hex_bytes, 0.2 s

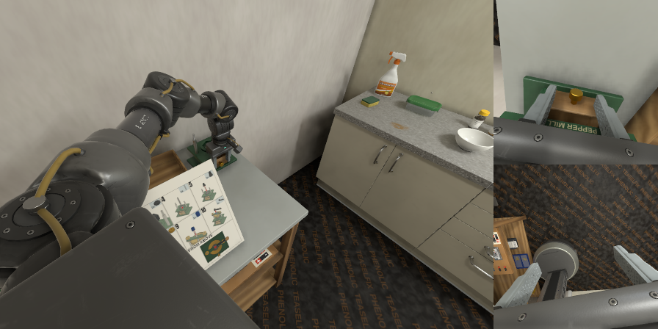R 584 356 18, 0 100 0, 74 0 -67, 110. L -108 651 688, -7 99 9, -77 0 -64, 58. Base. Head 42 44. Camera 1521, 0 70 72, 100 0 0

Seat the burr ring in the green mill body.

80080080080080080000085C8206347E37FB75478B800800800800800
